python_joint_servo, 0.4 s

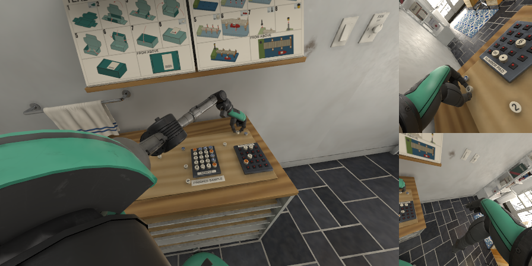R joints 130 29 -71 89 -96 106 -122, 482 -73 1280, 0 0 -100, 100 0 0, 96, tips 15 -12 123, 21 106 124, 4 106 125, -13 107 122, -28 104 102. L joints 65 34 -39 40 81 -68 -63, 656 330 791, 0 1 -100, -63 77 1, 4, tips 15 -34 124, 16 -62 125, 6 -43 71, -10 -40 63, -21 -39 57. Torso joints 224. Base. Head 43 34. Camera 130 60 1283, 51 56 -65, 67 -73 -10
right.servo_j([2.264, 0.509, -1.231, 1.549, -1.671, 1.857, -2.131])
right.gripper.move(0.096)
right.move_thumb(0.015, -0.012, 0.123)
right.move_index(0.021, 0.106, 0.124)
right.move_middle(0.004, 0.106, 0.125)
right.move_ring(-0.013, 0.107, 0.122)
right.move_little(-0.028, 0.104, 0.102)
left.servo_j([1.142, 0.587, -0.672, 0.705, 1.413, -1.185, -1.097])
left.gripper.move(0.004)
left.move_thumb(0.015, -0.034, 0.124)
left.move_index(0.016, -0.062, 0.125)
left.move_middle(0.006, -0.043, 0.071)
left.move_ring(-0.010, -0.040, 0.063)
left.move_little(-0.021, -0.039, 0.057)
torso.move(0.224)
base.move(0.000, 0.000, 0.000)
head.move(0.750, 0.601)

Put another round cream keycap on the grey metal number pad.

right.servo_j([2.261, 0.512, -1.232, 1.552, -1.671, 1.855, -2.131])
left.servo_j([0.860, 0.763, -0.616, 1.392, 1.044, -1.064, -0.167])
left.gripper.move(0.000)
left.move_thumb(0.015, -0.040, 0.122)
left.move_index(0.016, -0.055, 0.123)
left.move_middle(0.006, -0.043, 0.066)
left.move_ring(-0.010, -0.041, 0.059)
left.move_little(-0.021, -0.040, 0.054)
torso.move(0.225)
